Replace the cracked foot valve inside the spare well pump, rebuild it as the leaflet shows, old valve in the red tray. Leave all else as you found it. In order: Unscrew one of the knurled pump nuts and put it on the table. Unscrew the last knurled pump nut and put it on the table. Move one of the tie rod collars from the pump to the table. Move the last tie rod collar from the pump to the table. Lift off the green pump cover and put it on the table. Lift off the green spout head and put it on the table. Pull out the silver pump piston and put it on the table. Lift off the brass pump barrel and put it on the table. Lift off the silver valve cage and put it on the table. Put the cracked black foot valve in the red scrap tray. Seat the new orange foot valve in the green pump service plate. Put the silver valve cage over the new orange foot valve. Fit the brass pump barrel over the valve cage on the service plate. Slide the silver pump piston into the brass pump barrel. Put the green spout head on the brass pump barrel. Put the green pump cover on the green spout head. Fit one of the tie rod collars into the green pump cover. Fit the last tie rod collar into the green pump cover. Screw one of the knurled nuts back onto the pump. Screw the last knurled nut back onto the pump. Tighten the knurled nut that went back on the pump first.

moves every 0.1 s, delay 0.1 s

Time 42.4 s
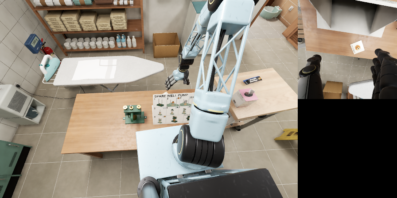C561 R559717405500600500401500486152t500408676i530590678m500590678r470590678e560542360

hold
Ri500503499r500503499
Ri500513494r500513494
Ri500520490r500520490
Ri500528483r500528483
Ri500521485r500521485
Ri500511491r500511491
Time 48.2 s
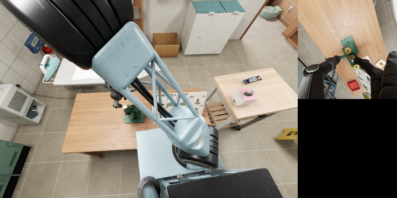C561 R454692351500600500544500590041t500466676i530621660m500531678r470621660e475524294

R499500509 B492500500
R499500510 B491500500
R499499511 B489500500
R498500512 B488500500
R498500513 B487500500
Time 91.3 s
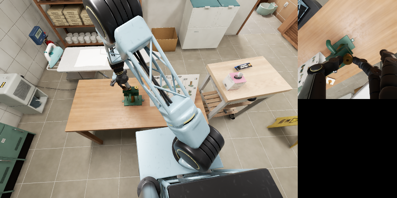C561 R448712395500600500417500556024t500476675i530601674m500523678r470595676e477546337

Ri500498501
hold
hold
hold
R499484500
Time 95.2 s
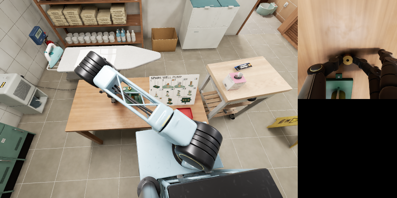C561 R418766400499600505495495600024t500476675i530598675m500523678r470595676e444600338

Rt500499500i500501500m500501500
Ri500501500
Rt500499500m500500499
Rt500498500m500500499
Rt500495500m500503499
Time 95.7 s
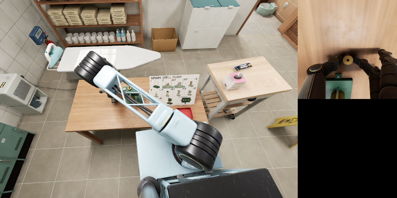C561 R418766400499600506494494600028t500475675i530599675m500526678r470595676e444600338

Rt500491501i500512493m500506500r500513493
Rt500490501i500515491m500505500r500520489
Rt500489501i500515490
R500497499t500491501i500512491m500500501r500514490
R500483499i500511491m500499500r500512491
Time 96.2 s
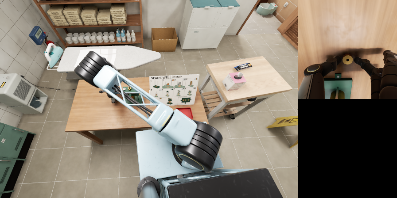C561 R418766400499600506494494600041t500467675i530613666m500531678r470613666e444600338

R500467499t500498501i500509493m500499500
R500453500t500503501i500506495r500506495
R502448500t500504500
R503445500
R506446499i500503498
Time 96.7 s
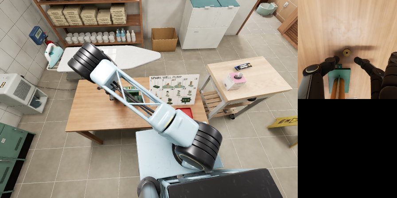C561 R418746400499600507494493600042t500466676i530622659m500531678r470624657e447581333

R512447499e511459485
R520450499499500499500t500501500i500502498e514460486
R528454498498502499500
R535458498498504499500
R540463498498505500500
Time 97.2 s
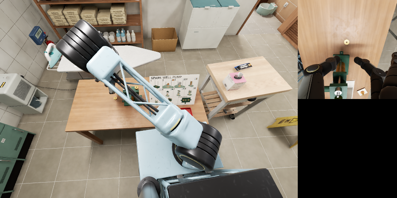C561 R427720399499600506496494600040t500467676i530625657m500531678r470624657e456559327

R544468498498505500500
R546471497498505499500
R547472497498505499500
R547472497498505499500
R548473497498504500500e525474496
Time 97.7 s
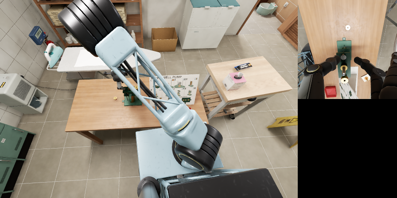C561 R450704398499600503505497600040t500467676i530625657m500531678r470624657e470542326

R548477497497504500500e524478497
R544485497497505499500e522484501
R536504498498504499500e514496510
R525520499499502499500
R513526500
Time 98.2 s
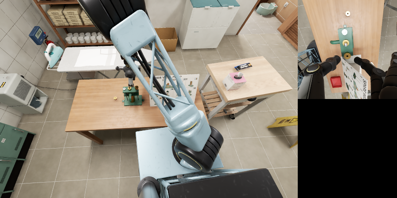C561 R471698396499600500512500599040t500467676i530625657m500531678r470624657e479537329

R505521500
R501513499
R500507499
R500503500
hold
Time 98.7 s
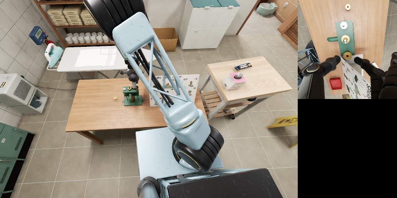C561 R474707396500600500512500599040t500467676i530625657m500531678r470624657e479540333

hold
hold
hold
R500507500
R500514499
R501516500
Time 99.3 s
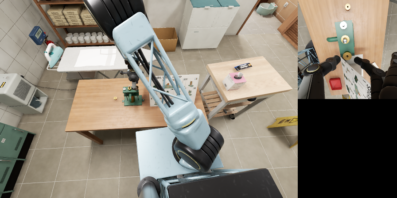C561 R474708396500600500512500599040t500467676i530625657m500531678r470624657e478542334

R500512500t500502500m500498500
R500507499t500505500m500495500
R500504500t500508500m500492500
Rt500505500m500495500
Rt500505500m500495500
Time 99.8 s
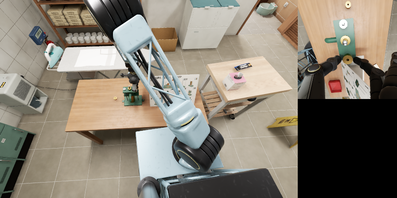C561 R474713396500600500512500599030t500472676i530625657m500525678r470624657e478544337

Rt500501500m500499500
Rt500507498i500497503m500489497r500497503
Rt500513495i500493506m500479492r500493506
Rt500517494i500493506m500474489r500493506
Ri500492506r500492506
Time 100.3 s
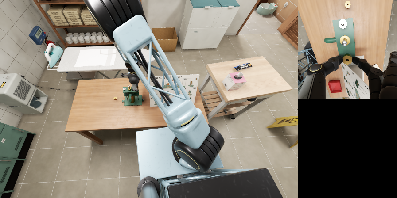C561 R474713396500600500512500599025t500475675i530619662m500523678r470619662e478544337

Rt500517494i500492506m500474490r500492506
Ri500492506r500492506
Ri500492505r500492505
Ri500492505r500492505
R500499499500498500500i500493504r500492505
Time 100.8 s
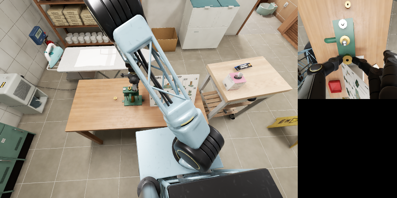C561 R474713396500600500512500599024t500475675i530607670m500523678r470607670e478544337

R500499499500483500500i500492504r500492505
R500499500500467500500
R500499500500459500500i500494503m500474489
R501500500499458500500i500494503
R500500500499458500500
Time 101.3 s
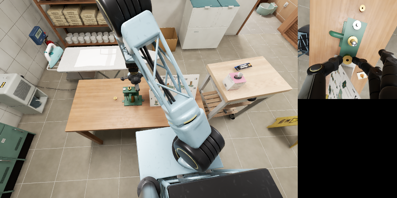C561 R474713396500600500460500592024t500475675i530598675m500523678r470599675e485542341

R500499500500457500500e517497510
R501499499500457500500
R500500499500461500500
R500500499499475500500
hold
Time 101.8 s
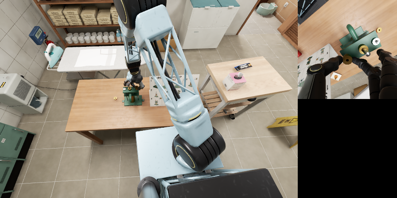C561 R473713396500600500412500547024t500475675i530595676m500523678r470599675e493541345

hold
R501500499500501500500
hold
Rt500512496m500480493
Rt500504499m500493498
R500500499500506500500t500499500m500500501
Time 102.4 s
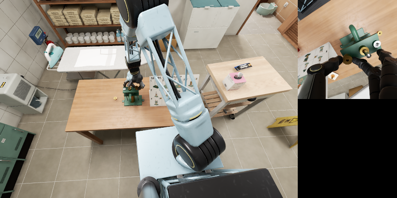C561 R474713396500600500411500545025t500475675i530595676m500523678r470599675e494541346

R500500499500523500500m500501500
R500500500500541500500t500499500
R500500500500552500500t500499500m500500499
R500499500500555500500t500497500m500502499
R501499500500555500500t500496499m500503499e472506483
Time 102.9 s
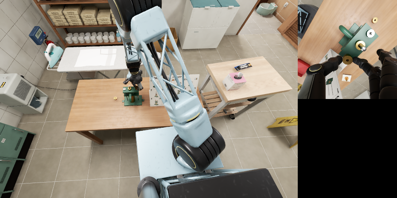C561 R474713396500600500451500587030t500473676i530595676m500526678r470599675e486542341

R500500500500554500500t500502500i500529481m500496499r500525482
R500500500500554500500t500510498i500525485m500485496r500520486
R500500500500547500500t500517495i500512493m500476492r500508494
R501500500500511500500t500517494i500493505m500475490r500492505
R501499499500471499500i500492506m500475490r500492505
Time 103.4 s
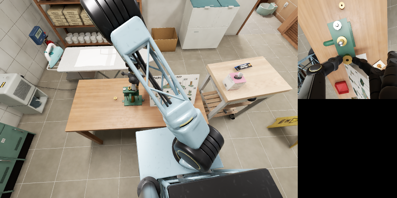C561 R474713396500600500537500593025t500475675i530616664m500523677r470615664e475545335

R501499500500449500500i500492505r500492505
R501499500500445500500i500493504r500493504e523493514
R501499500500444500500r500493504
R500500499500444500500t500512496i500497502m500481493r500496502
R501500500500444500500t500504499i500501499m500493498r500502499
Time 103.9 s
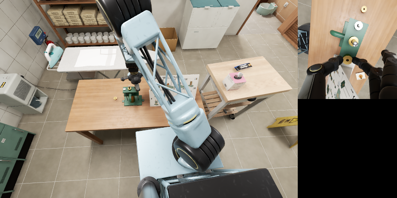C561 R474713396500600500452500588024t500475675i530605672m500523677r470603671e487542342

R501499500500452500500t500499500i500503498m500500501r500505498
R500500500500489500500m500501500r500504498
R500500499499529500500t500499500
R500500499499551500500t500499500m500500499
R500500500500555500500t500497500m500500499e473505484
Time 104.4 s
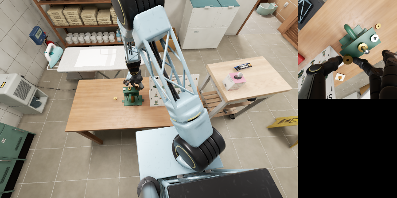C561 R474713396500600500435500576029t500474675i530607670m500526678r470607670e488542343

R500500501501555500500m500500499
R500499500500555500500t500500501i500518487m500501501r500518487
R500499499500555500500t500503500m500502501
R500500500500551500500m500502501
R500500500500532500500i500504496m500495499r500504497
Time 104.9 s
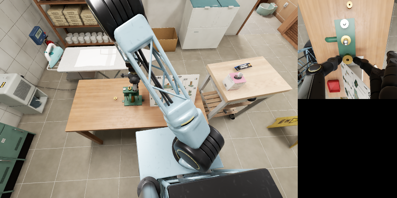C561 R474713396500600500528500596031t500473676i530622659m500528678r470622659e475545335

R500500501501512500500t500508498i500498502m500485496r500496504
Rt500515495i500493506m500476492r500493506
Rt500516494i500493506m500476491r500492507
R500500500500496500500t500517494i500492506r500492506
R500500500500478500500t500515495i500492506m500480493r500492506
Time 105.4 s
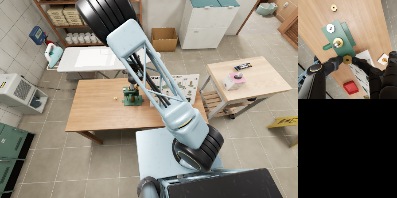C561 R474713396500600500545500589024t500475675i530618663m500523677r470618663e474546334

R501500500500458500500t500513496i500492506m500481494r500492506e516495509
R501500500500447500500i500492505m500482494r500492505
R500500500500445499500t500512496i500492505m500483494r500495503
R500500500499445499500
R501500500499445500500t500509497i500496502m500487496r500498501
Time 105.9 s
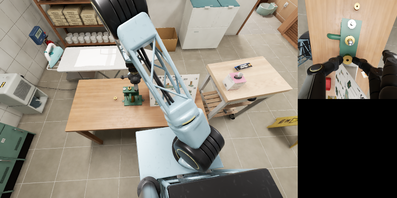C561 R474713396500600501469500595024t500476675i530606671m500523677r470606671e484542340

R501500500499446500500t500503499i500501500m500495499r500500501
R500500500500453500500t500499500i500503498m500500501r500501500
R500500500500489500500i500503498m500501500
R500500499500529500500t500499500
R500500499500551500500t500499500m500500499
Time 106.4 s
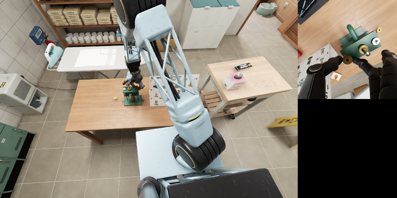C561 R474713396500600500422500562028t500474675i530606671m500525678r470607671e489541343

R500500499500556500500t500497500m500502499r500500499
R500500500500555501500t500497500r500501499e473506485
R500500501500555500500t500501500i500518487m500501500r500518486
R499500500500554500500t500500501
R499500500501547500500t500505499i500511492m500494499r500516488
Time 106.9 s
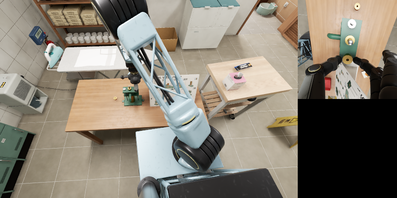C561 R474713396500600500509500600032t500472676i530617664m500528677r470613667e476545336

R501499500501511500500t500501500i500504496m500500501r500507494
R501500500500471500500m500497501
R501500500500449500500t500503499i500501499m500495499r500501499
R501500500500445500500t500509498i500494505m500488496r500496503
R500499500500445500500t500513496i500493506m500483494r500492507
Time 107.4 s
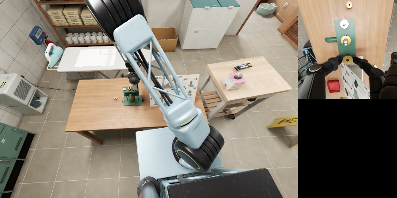C561 R474713396500600500489500599027t500474675i530624658m500524678r470624658e482543339

R500499500500445499500t500509497i500495504m500488496r500495504
R500499500500445500500t500501499i500502498m500496499r500501499e521496512
R500499500499453500500t500498500i500506495m500501500r500505496
R500500500499489500500t500498500m500501500r500506495
R500500500500529500500t500498500m500501500r500506495
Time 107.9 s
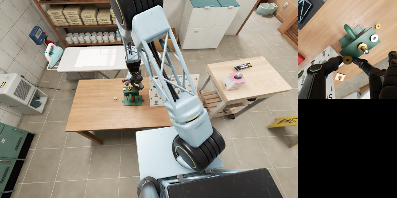C561 R474713396500600500415500553028t500474675i530622659m500525678r470619662e491541344

R500500499500551500500t500498500m500501500
R500499499500555500500t500497500m500503500
R501500500500555500500
R500500500500555500500t500501500i500501499m500501500r500502498
R499500500500555500500t500504500
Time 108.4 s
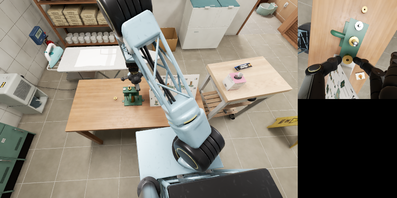C561 R474713396500600499489501599034t500471675i530624658m500528678r470623658e479544338

R499499500501551500500e474509483
R501500500501532500500t500501500
R501500500501512500500t500502499i500499501m500495499r500501499
Rt500506498i500493506m500488497r500498502
Rt500510497m500483495r500494505
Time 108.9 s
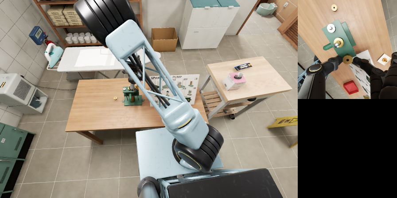C561 R474713396500600500546500589029t500474675i530624657m500526677r470622659e473546333

R500500500500496500500i500492506m500485495r500491507
R500500500500478500500i500492506m500488496r500491507
R500500500499458500500t500506498i500492506m500493498r500494504
R500500500499447500500t500505499i500492505m500494499r500497502
R500500500500445500500t500506498i500492505m500492498
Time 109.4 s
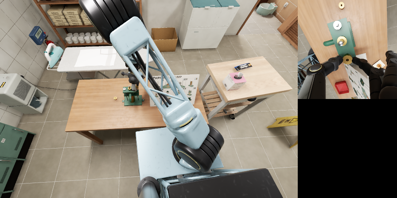C561 R474713396500600500508500600026t500475675i530612667m500524677r470609669e479544338

R500500500500445500500t500507498i500492505m500489497r500496502e522494513
R500500500500445500500t500506498i500495503m500491497r500497502
R500500500500446500500t500502499i500501499m500497499r500501500
R500500500500453500500t500499500i500505497m500501500
R500500499500489500500i500505497
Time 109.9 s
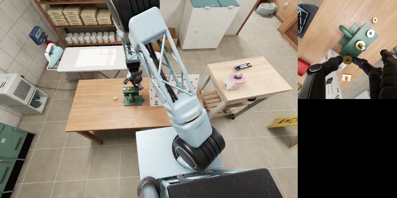C561 R474713396500600500422500562027t500474675i530605671m500524677r470608670e491541344

R500500499500529500500t500499500m500501500
R499500499500551500500t500499500m500501500r500502499
R500500500500556500500t500498500m500502500
R501500501500556500500t500498500e473507485
R501500500500555500500t500501501i500516488m500501501r500517487
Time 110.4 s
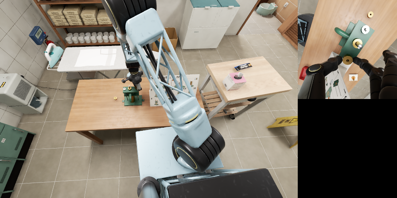C561 R474713396500600500470500595032t500472675i530608669m500527677r470608670e482543339

R499500499500554500500
R500500500500547500500t500504499i500511492m500494499r500511491e477508485
R500500500500511500500t500501500i500505496m500499500r500505495
R500500500500471500500m500496500
R501500501500449500500t500504499i500500499m500494499r500502498
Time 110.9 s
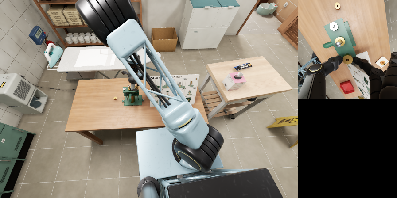C561 R474713396500600500528500596030t500474676i530624657m500527678r470622660e477544336

R501500501500444500500t500508497i500496504m500487496r500499500
R500499500500444500500t500512496i500492507m500484494r500496504
R500499500500445500500t500508497m500488496e523494514
R500499499500446500500t500502499i500501499m500497499r500502498
R500499499500453500500t500499500i500505496m500501500r500504497
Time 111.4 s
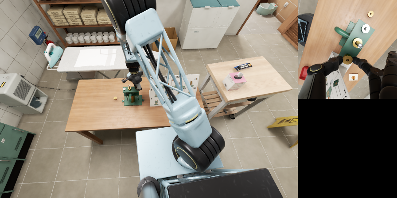C561 R474713396500600500435500576025t500475675i530617663m500524677r470616665e489542343

R500499499500489500500t500498500m500501500r500502499
R500499500500529501500m500501500r500501500
R499500499500551501500t500498500m500501500r500501499
R500500500500555500500t500497500m500503500e473506485
R500500500499555500500t500497500
